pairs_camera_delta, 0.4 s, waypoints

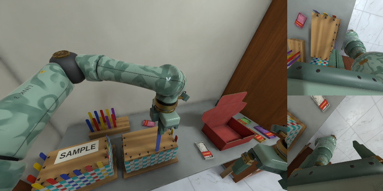R 357 250 295, 0 84 55, 95 16 -25, 110. L 68 136 371, 0 83 55, 25 53 -81, 0. Base. Camera 1409, 0 -84 -55

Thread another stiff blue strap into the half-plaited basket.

R: position x=+0 y=+0 z=+0 | L: position x=+2 y=+9 z=+2
